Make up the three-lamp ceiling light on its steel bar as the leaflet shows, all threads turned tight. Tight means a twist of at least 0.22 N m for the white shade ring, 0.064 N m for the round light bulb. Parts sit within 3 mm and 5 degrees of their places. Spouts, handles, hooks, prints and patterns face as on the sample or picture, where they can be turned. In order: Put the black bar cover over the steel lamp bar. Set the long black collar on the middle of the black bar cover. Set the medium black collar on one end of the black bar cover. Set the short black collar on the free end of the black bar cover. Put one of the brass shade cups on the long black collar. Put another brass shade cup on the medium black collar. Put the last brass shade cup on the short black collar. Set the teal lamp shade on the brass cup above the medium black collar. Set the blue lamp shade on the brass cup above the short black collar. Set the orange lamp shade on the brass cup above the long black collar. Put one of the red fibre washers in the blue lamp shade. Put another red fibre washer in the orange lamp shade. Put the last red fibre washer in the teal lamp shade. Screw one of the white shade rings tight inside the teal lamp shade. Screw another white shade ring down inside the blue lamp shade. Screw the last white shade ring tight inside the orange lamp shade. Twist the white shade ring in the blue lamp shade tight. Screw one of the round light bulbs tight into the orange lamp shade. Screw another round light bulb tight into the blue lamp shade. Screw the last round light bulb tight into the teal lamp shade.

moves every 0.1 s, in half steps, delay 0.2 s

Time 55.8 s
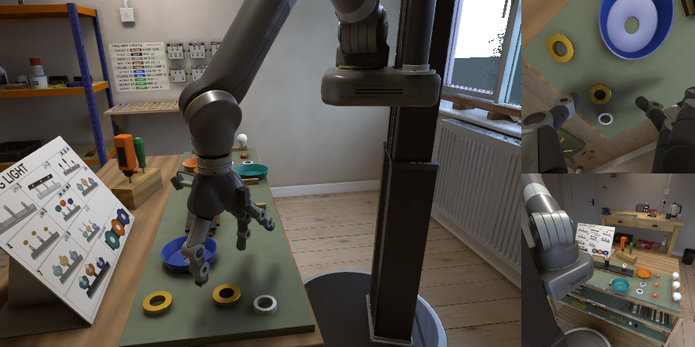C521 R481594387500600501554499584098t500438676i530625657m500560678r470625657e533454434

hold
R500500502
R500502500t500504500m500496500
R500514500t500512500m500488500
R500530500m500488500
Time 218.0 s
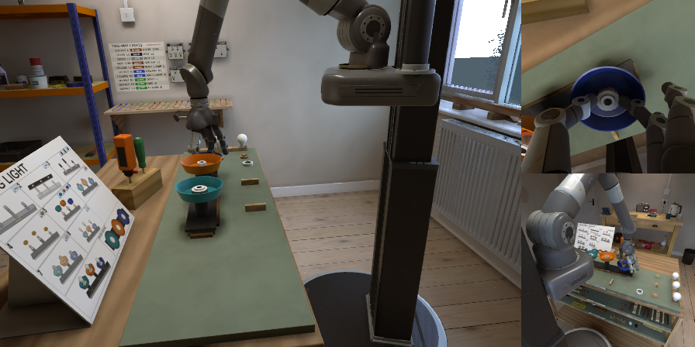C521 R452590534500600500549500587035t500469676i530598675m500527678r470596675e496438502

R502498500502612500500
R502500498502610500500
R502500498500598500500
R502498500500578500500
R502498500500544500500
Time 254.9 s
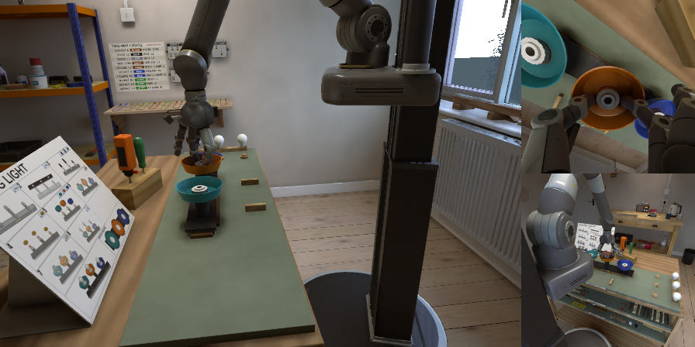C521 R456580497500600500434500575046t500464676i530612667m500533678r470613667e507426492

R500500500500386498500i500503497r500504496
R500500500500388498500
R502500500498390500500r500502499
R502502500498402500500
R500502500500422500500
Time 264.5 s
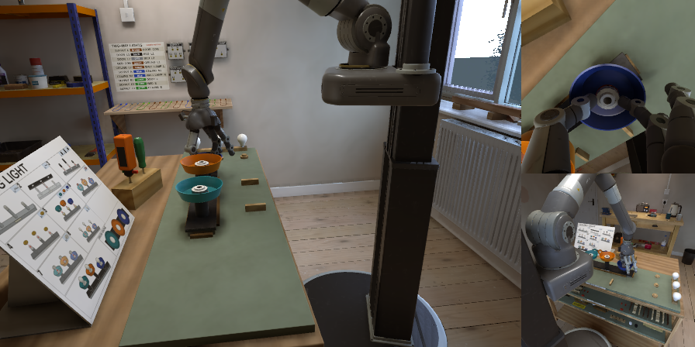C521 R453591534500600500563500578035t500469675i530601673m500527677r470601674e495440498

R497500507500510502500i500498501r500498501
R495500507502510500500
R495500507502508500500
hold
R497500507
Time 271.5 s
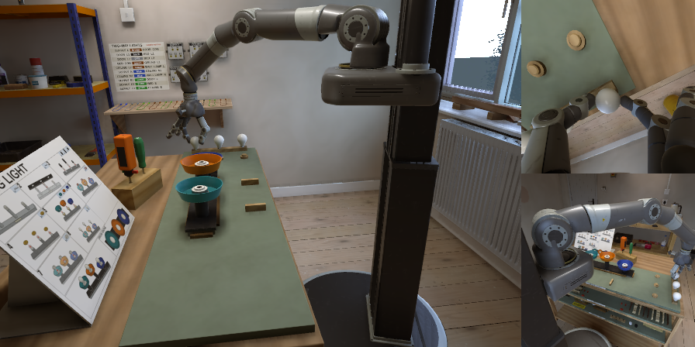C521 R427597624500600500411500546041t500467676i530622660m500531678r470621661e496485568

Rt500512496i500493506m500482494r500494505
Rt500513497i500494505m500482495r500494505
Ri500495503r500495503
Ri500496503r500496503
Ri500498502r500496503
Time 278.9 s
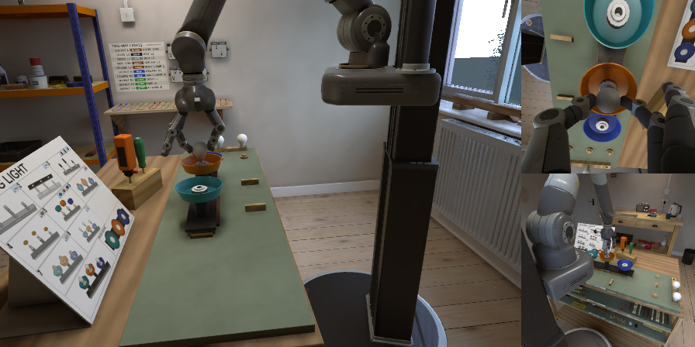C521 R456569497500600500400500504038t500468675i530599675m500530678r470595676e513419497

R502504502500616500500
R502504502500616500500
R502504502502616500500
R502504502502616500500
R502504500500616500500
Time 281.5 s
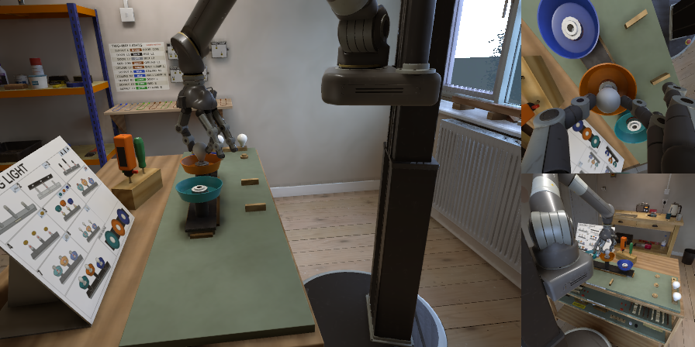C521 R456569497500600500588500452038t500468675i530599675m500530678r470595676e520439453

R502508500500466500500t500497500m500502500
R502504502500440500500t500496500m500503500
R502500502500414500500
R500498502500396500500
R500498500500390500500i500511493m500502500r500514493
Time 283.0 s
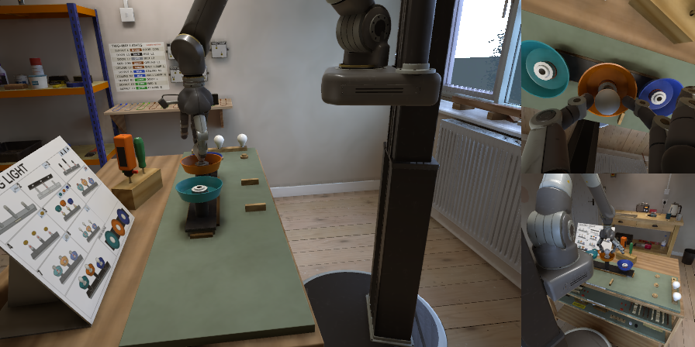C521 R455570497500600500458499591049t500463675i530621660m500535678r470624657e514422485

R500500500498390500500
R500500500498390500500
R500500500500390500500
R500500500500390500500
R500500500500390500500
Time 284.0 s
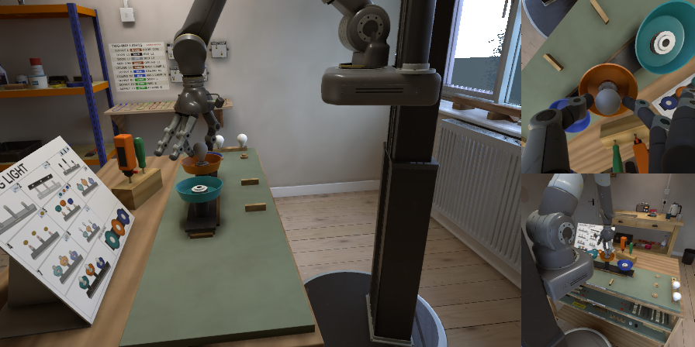C521 R456570497500600500448500415049t500463675i530622659m500535678r470625657e511420510

R502500500500390500500
R502500500500390500500
R502500502500390500500e497508535
R500500502500390500500
R500500500500392500500
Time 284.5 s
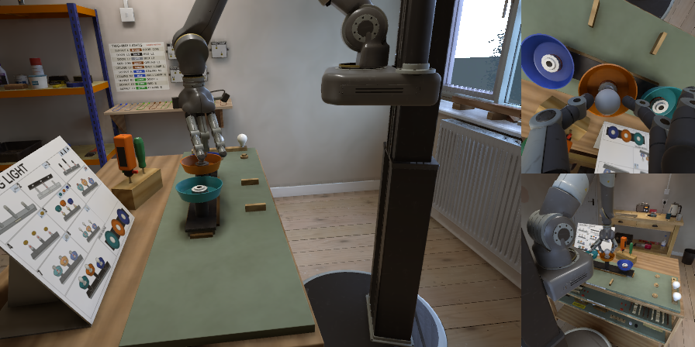C521 R456570497500600500550500414049t500463675i530622659m500535678r470625657e510422521

R500500500500404498500
R500500500500422500500
R500500500500456500500
hold
hold
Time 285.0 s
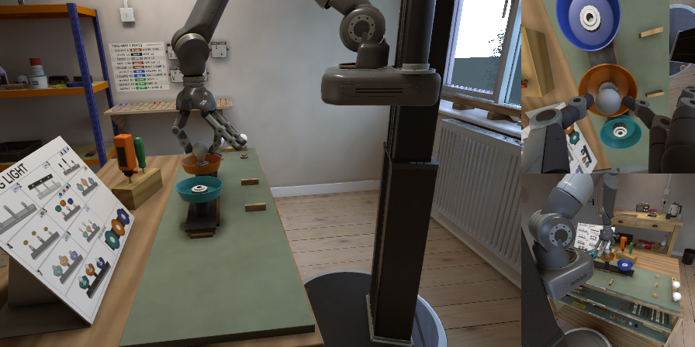C521 R456570497500600500599500484049t500463675i530622659m500535678r470625657e509424530

hold
hold
hold
R502502500
hold
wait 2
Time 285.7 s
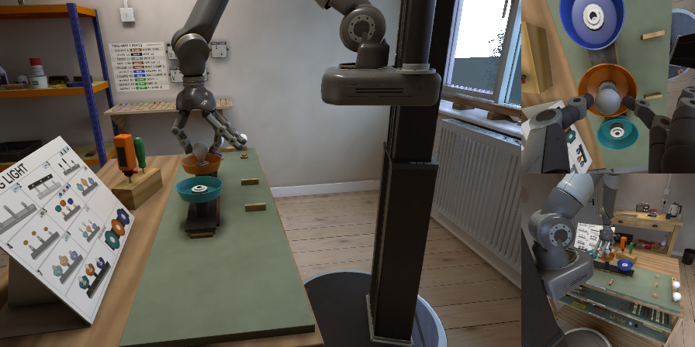C521 R456570497500600500599500486049t500463675i530622659m500535678r470625657e509425531

Rt500504501i500502498m500495500
R500500500500504500500
R500500500500510500500t500505500m500495500
R500498500500522500500t500501500m500499500
R500500500500558500500t500504499i500502498m500495499r500499501
R500500500500592500500t500507498i500498501m500490497r500495504
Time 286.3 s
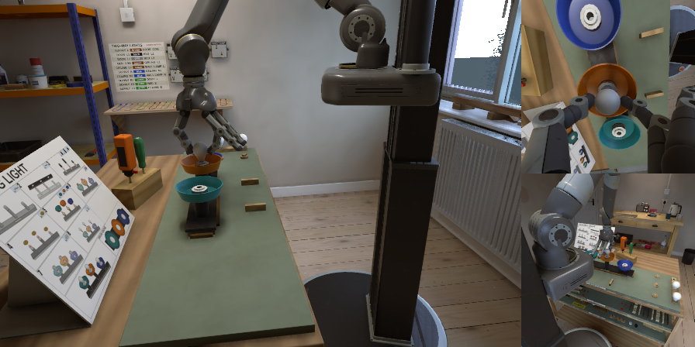C521 R456570497500600500598500480042t500465676i530621660m500530678r470625657e509425530

R500500500500608500500t500510497i500494504m500486496r500491507
R500500500500614500500i500493505r500492506
R500498500500616500500t500511497i500495503m500486496r500492506e505488453
R500498500500616500500i500498501r500492505
R500498500500616500500i500501499r500492505
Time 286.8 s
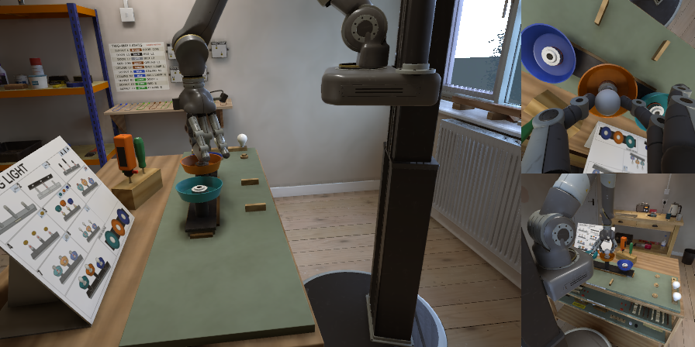C521 R456571497500600500542500409038t500467676i530609669m500528678r470616664e509422522

R500498500500614500500i500503498r500492505
R500498500502614500500r500492505
R500498500502614500500i500504497r500492505
R500498500500616500500r500491504
R500498502500616500500
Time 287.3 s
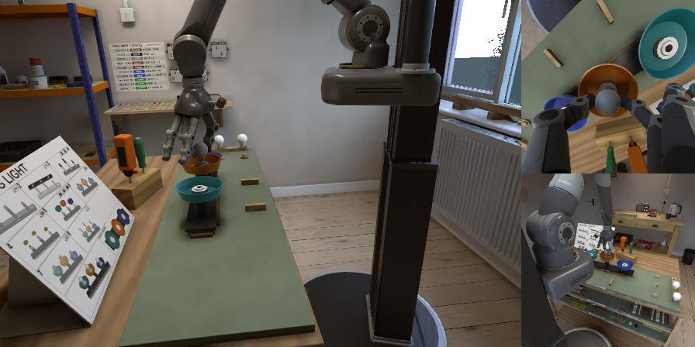C521 R455571497500600500436500423038t500467676i530604673m500528678r470604672e510420510

R500498502500614500500r500495502
R500498500502614500500
R500498502502614500500
R502498502500614500500
R502498502500616500500
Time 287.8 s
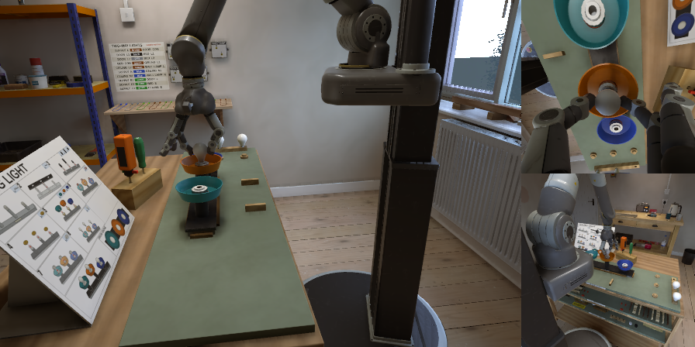C521 R455571497500600500403500524038t500467676i530602674m500528678r470595676e512420498

R502498502500616500500
R502498500500614500500
R502498500500614500500e510514442
R502498500502614500500
R502498500502614500500
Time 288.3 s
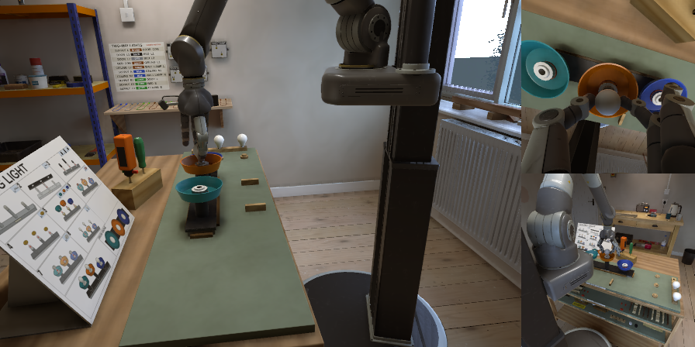C521 R456571497500600499479501598038t500467676i530602674m500528678r470595676e514422486

R502498500500614500500
R502498500500616500500
R502498500500616500500
R502498500500614500500
R502498500500614500500
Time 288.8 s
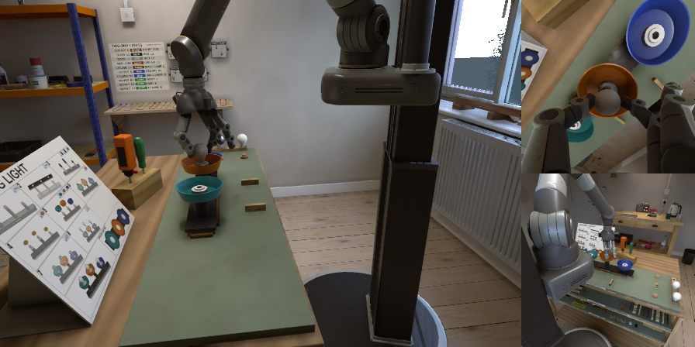C521 R456571497500600500579500561038t500467676i530602674m500529678r470595676e516428470

R502498500502612500500
R502498500502600500500
R502498500500582500500
R502498500500548500500
R502498500500516500500
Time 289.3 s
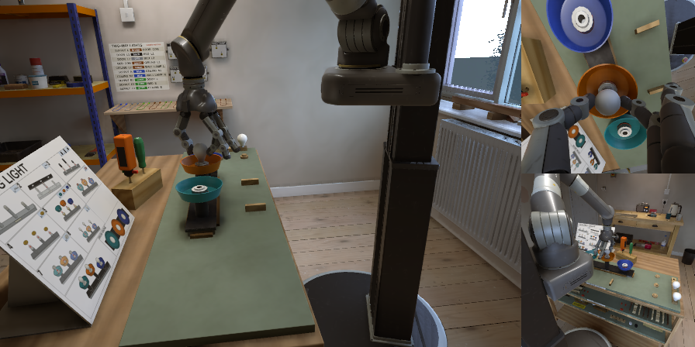C521 R456571497500600500593500464038t500467676i530602674m500528678r470595676e519438455

hold
hold
R502498500500496500500t500506499i500504498m500492498
R502498500500494500500t500501500i500501500m500499500
R502498500500492500500t500499500m500501500
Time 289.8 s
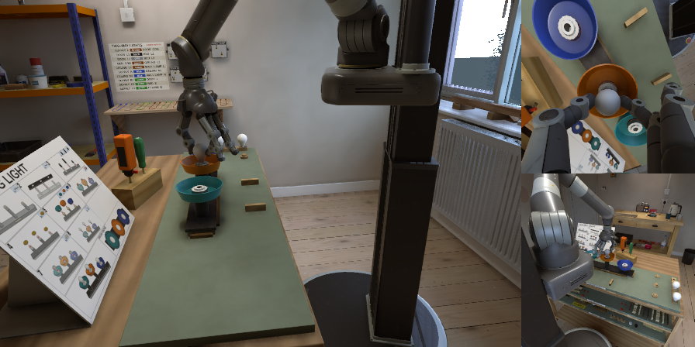C521 R456571497500600500587500451038t500467676i530602674m500528678r470595676e519441452

R500498500500486500500t500498500m500503500
R500498500500466500500t500497500m500504500
R500498500500440500500t500497500
R502500502500414500500i500506497m500503500r500505498
R500500502500398500500i500508495r500508496
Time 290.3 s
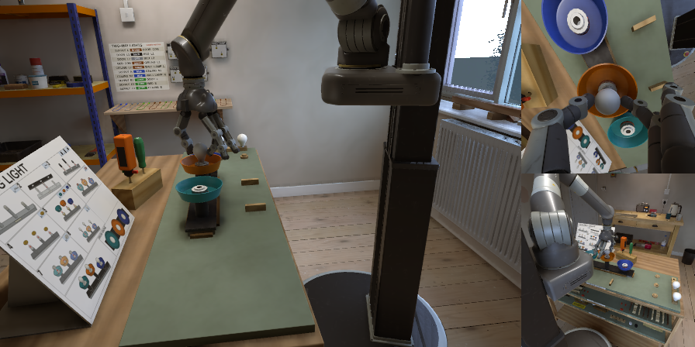C521 R456571497500600500596500470045t500464676i530601675m500532678r470595676e519439454

R500500502500390500500i500509494m500502500r500516491
R500500502500388500500i500511492r500516490
R500498502500390500500i500510493r500515490
R498498502500390500500i500511492r500512492
R498500500498390500500i500510492r500509493
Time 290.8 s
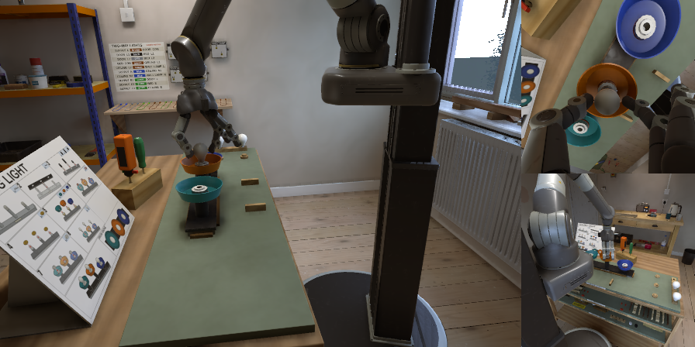C521 R456571497500600500576500565049t500462676i530612667m500535678r470612667e517430467

R500500500498390500500r500506495
R500498500500390500500i500505496
R500498500500390500500r500505496
R500500500500388500500
R500500500500390500500i500502498
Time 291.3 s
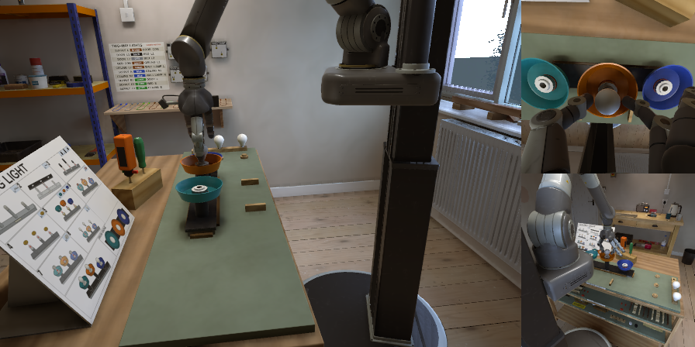C521 R456571497500600500479500598050t500462676i530623658m500535678r470620661e514423482

R500500500500390498500
R500500500500390498500
R500500500500390500500
R500500500500390500500
R500500500500390500500
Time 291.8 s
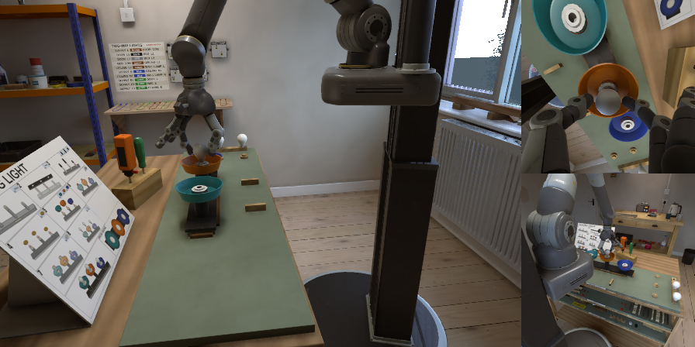C521 R455571497500600500404500527050t500462676i530623659m500535678r470625657e512421495

R500498498500390500500
R500498500500390498500
R502500500500390498500
R502502500500390500500
R502500500500390500500
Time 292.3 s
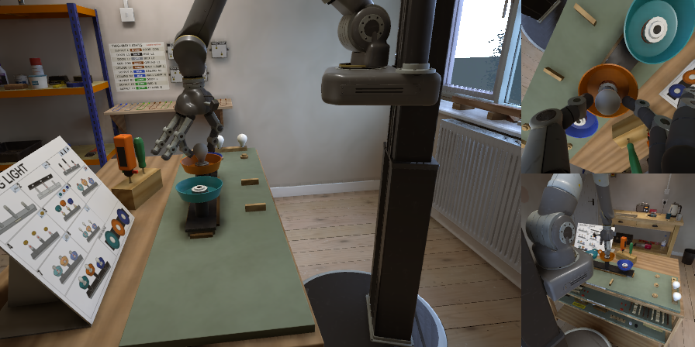C521 R456571497500600500439500421050t500462676i530623659m500535678r470625657e510420509

R500500500500390498500
R500500502500390498500
R500500502498390500500
R502500500498390500500
R502500500500390500500e497508533
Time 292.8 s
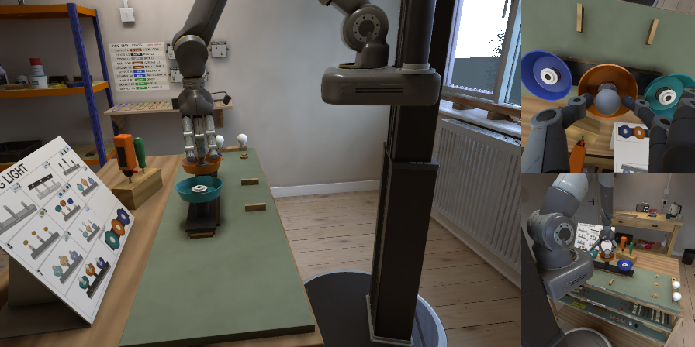C521 R456571497500600500531500405050t500462676i530623659m500535678r470625657e509422519

R500500500500392500500
R500500500500404500500
R500500502500424500500
R500500502500456500500
R500500500
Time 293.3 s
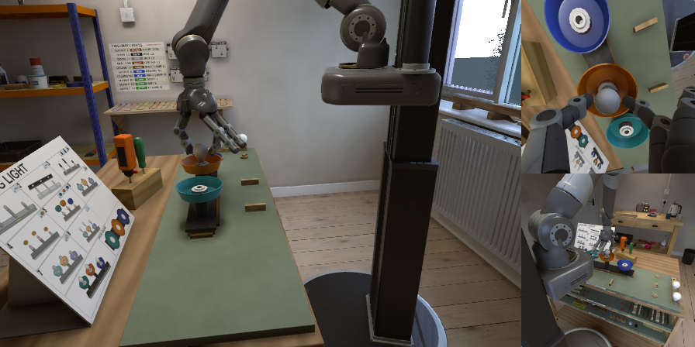C521 R456571497500600500597500474050t500462676i530623659m500535678r470625657e508424529

hold
hold
R500500500500502500500t500504500i500502498m500496500
R500500500500504500500t500505500m500495500
R500500500500510500500t500505500m500495500
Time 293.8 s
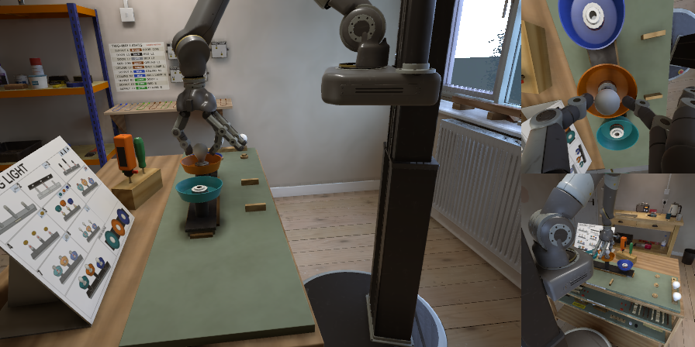C521 R456571497500600500599500486050t500462676i530623659m500535678r470625657e508425531

R500500500500522500500t500501500m500495500
R502500500500558500500t500503499i500502498m500496499r500498501
R502500500500594500500t500507498i500499501m500491497r500495504
R500500500500608500500t500512497i500495504m500485495r500493506
R500500500500614500500i500492506r500492506
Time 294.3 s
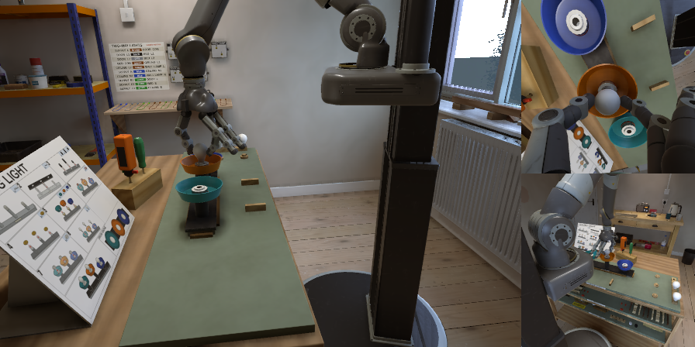C521 R456571497500600500589500454041t500465676i530621660m500529678r470623658e508424529

R500498500500616500500t500512497i500491507m500485496r500492506
R500498500500614500500i500492506r500492506
R500498500500614500500i500492505m500484496r500492505
R500498500500614500500i500496502r500492505
R500498500500614500500i500497502r500492505e507494450
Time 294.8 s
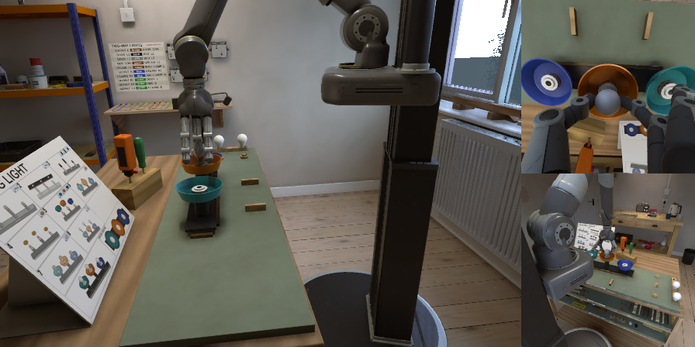C521 R456571497500600500499500400038t500467676i530611668m500529677r470612667e509422518

R500498500500614500500i500494503m500484495r500492505
R500498500500614500500r500492505
R500498500500614500500i500496502r500493504
R500498500500614500500i500496502
R500498502500614500500i500495502
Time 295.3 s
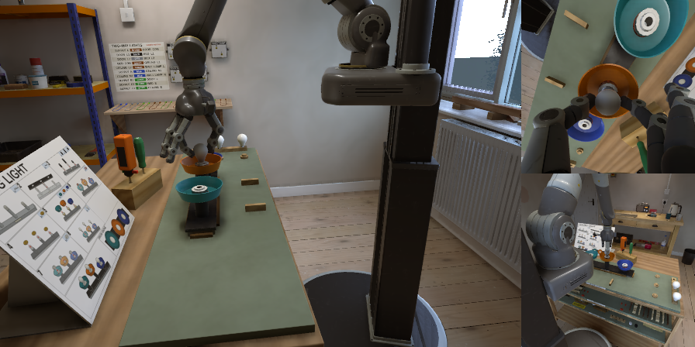C521 R455571497500600500410500457038t500467676i530601673m500529678r470600674e511420505

R500498502500614500500
R500498502500616500500
R502498502502614500500i500498501r500499500
R502498502502614500500
R502498502500614500500
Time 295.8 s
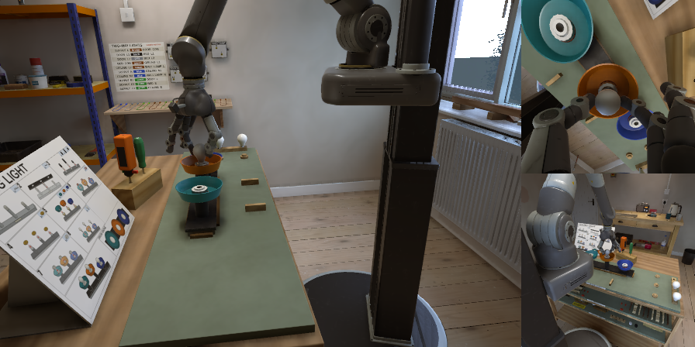C521 R455571497500600500422500563038t500467676i530596676m500529678r470597676e512421494

R502498502500614500500r500499500
R502500502500614500500
R502498500500614500500
R502498500500614500500
R502500500500614500500
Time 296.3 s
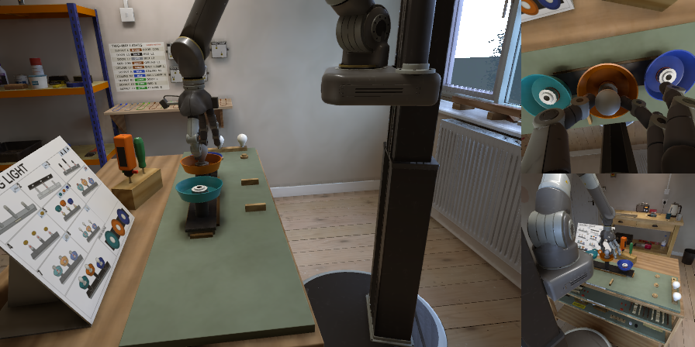C521 R456572497500600500533500594038t500467676i530595676m500529678r470595676e514426477

R502498500500614500500
R502498500502612500500
R502498500502604500500
R502498500500594500500
R502498502500582500500
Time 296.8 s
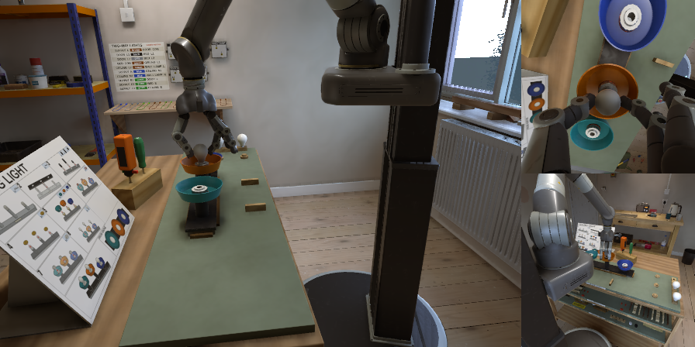C521 R456572497500600500599500516038t500467676i530595676m500528678r470595676e517433462

R501496506500570500500
R500496502500558500500
R502496502500548500500
R502496500500528502500
hold
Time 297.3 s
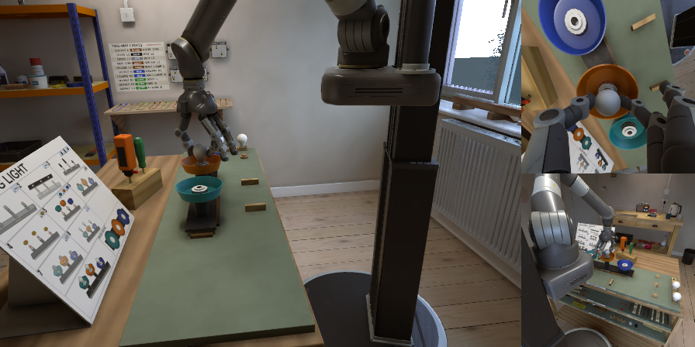C521 R456572497500600500591500458037t500467676i530595676m500528678r470595676e518439455

hold
R502496502500504500500t500509498m500488497
R502496502500506500500t500503499m500495499
R502494502500506500500t500499500m500501500
Rt500498500m500502500
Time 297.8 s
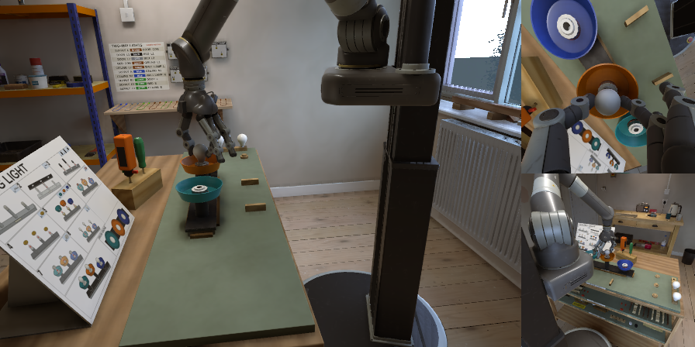C521 R456572497500600500586500450038t500467676i530595676m500528678r470595676e519441453

R502490502500502500500t500497500m500503500
R502486500t500496500m500503500
R500478500t500489500i500513493m500512500r500514493
R500466502t500482500i500519489m500519500r500517491
R500448514500492500500t500480500i500520488m500521500r500517490
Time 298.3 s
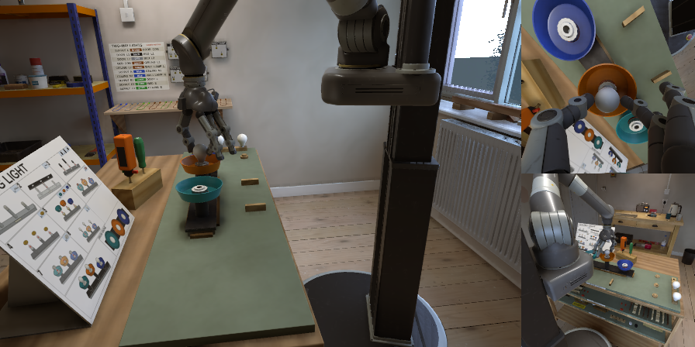C521 R456569497500600500585500447047t500463676i530595676m500533678r470595676e520440453

R501442534502482500500t500486500i500517488r500516489
R500470571500464498500i500511491r500513490
R498506606500446498500i500507494r500509493
R496524622500438500500
R498524622500436500500i500502498m500501500r500504496
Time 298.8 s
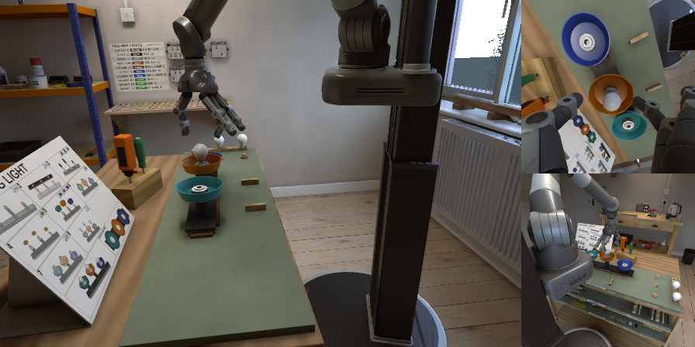C521 R456559508500600500594500467089t500443676i530621660m500555678r470621660e521431460

R500522619500436500500r500503497
R500524619500436500500i500501499
R498524620500436502500r500504496
R500522619500436502500r500504496
R502522619500438500500
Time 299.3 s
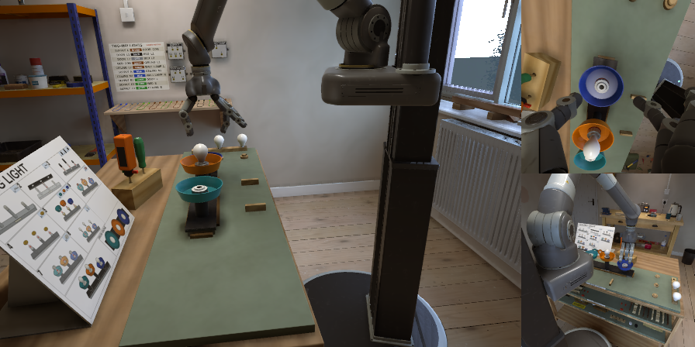C521 R455566542501600500596500528090t500442676i530624657m500556678r470622660e506430487

R500524619502438500500
R498524620500436502500r500503497
R500522619500436502500
R500522621500438502500r500503497
R498522620500438502500
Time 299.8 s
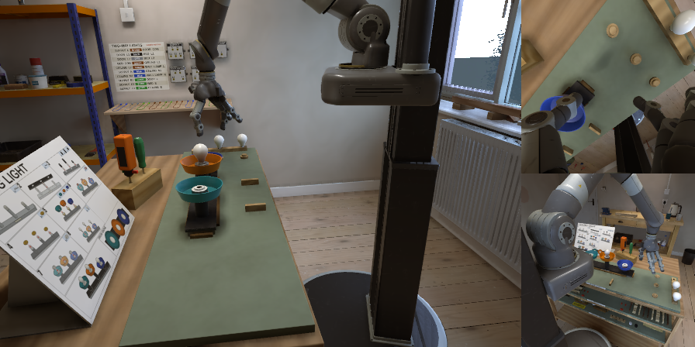C521 R455574579501600500557500582090t500442676i530625657m500556678r470621660e497436522

R500524619500438502500
R500524619500438502500r500503497
R499522617502438502500
R498522611502440502500
R499518589500452500500r500503497
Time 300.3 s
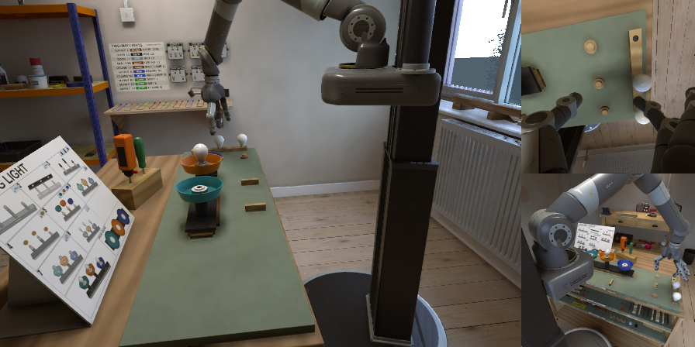C521 R454580609500600499505501600090t500442676i530625657m500556678r470620661e498445546

R500512565500466500500
R499506533502482502500r500503497
Rr500503497
Rr500503497
Rr500503497
